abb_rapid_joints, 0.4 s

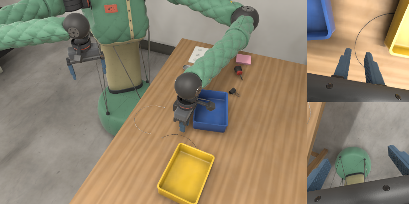R joints 94 55 -81 126 -81 99 -108, 606 -212 200, 0 0 -100, 0 -100 0, 110. L joints 89 31 -89 86 88 -90 101, 883 98 77, 0 0 -100, 72 -70 0, 26. Torso joints 553. Camera 1433 -160 841, -67 17 -72, 27 96 -3
T_ROB_R: MoveAbsJ [94.1,55.4,-80.8,126.4,-81.1,98.6,-108.2], vmax, fine, tool0;
T_ROB_R: g_MoveTo 110.0;
T_ROB_L: MoveAbsJ [88.8,30.6,-89.0,85.6,88.2,-89.9,100.8], vmax, fine, tool0;
T_ROB_L: g_MoveTo 25.9;
Set_torso [553.0];

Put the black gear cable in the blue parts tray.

T_ROB_R: MoveAbsJ [94.1,55.3,-80.8,126.4,-81.1,98.6,-108.2], vmax, fine, tool0;
T_ROB_L: MoveAbsJ [86.1,30.8,-89.5,85.8,86.1,-87.9,100.9], vmax, fine, tool0;
